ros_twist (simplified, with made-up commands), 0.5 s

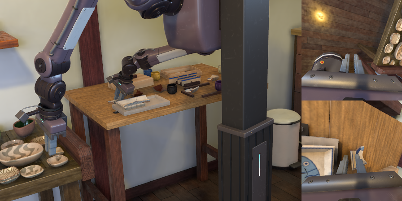R 662 -56 25, 50 1 -87, 87 2 50, 19. L 186 562 132, 26 0 -97, 96 -11 26, 11. Base. Camera -893 1094 653, 71 -62 -32, -67 -74 -6

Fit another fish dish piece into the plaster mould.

right_twist: {linear: {x: 0.000, y: 0.000, z: 0.001}, angular: {x: 0.01, y: 0.00, z: 0.00}}
right_gripper: {position: 0.000}
left_twist: {linear: {x: 0.000, y: 0.000, z: 0.000}, angular: {x: 0.00, y: 0.00, z: 0.00}}
left_gripper: {position: 0.011}
cmd_vel: {linear: {x: 0.000, y: 0.000}, angular: {z: 0.000}}
